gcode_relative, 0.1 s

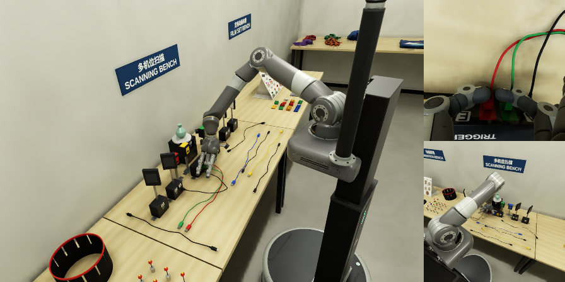R 605 164 36, 0 11 -99, -33 94 10, 7, tips 0 -18 158, 30 119 162, 0 11 159, -30 118 163. Base. Camera -272 1027 956, 60 -60 -52, -74 -67 -8

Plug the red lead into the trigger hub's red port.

G91 G1 X-0.1 Y-0.3 Z-0.4 A0.0 B0.0 C0.0 S19.6
M100 (ring) 0.0 2.4 -2.1
